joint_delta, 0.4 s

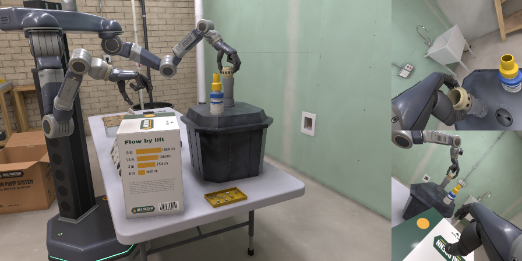R joints 43 14 -27 127 55 -91 -32, 417 -142 936, 31 29 -91, 65 62 43, 67, tips 15 6 125, 24 88 125, 7 87 125, -10 40 66, -21 39 59. L joints 30 69 -34 67 40 -86 -1, 659 270 993, 4 0 -100, -98 17 -4, 49, tips 14 -13 124, 24 -77 125, 6 -77 124, -10 -43 56, -22 -41 51. Torso joints 510. Base. Camera 989 -1083 1107, -34 90 -28, 94 34 -4

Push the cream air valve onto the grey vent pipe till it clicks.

R496508498496498501508501t501499499i500500501m499500500r500500500l500500500 L500476491488494513492485t507445476i497528492m500526491r500501500l500500500 T498 B500500500
